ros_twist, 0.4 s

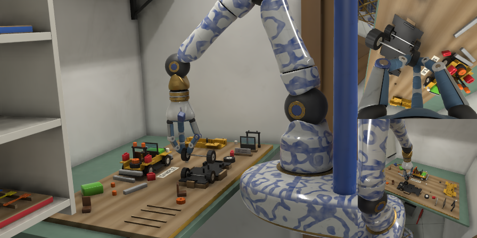R 422 35 113, 0 1 -100, 100 -1 0, 6, tips 0 -22 146, 5 2 146, -5 2 147. Base. Camera -203 1212 471, 46 -86 -20, -89 -46 -6

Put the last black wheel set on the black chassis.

twist: {linear: {x: -0.001, y: -0.204, z: -0.012}, angular: {x: 0.00, y: 0.00, z: 0.00}}
gripper: {position: 0.019}
thumb: {thumb_x: 0.000, thumb_y: 0.000, thumb_z: 0.000}
index: {index_x: 0.000, index_y: 0.000, index_z: 0.000}
middle: {middle_x: 0.000, middle_y: 0.000, middle_z: 0.000}
cmd_vel: {linear: {x: 0.000, y: 0.000}, angular: {z: 0.000}}
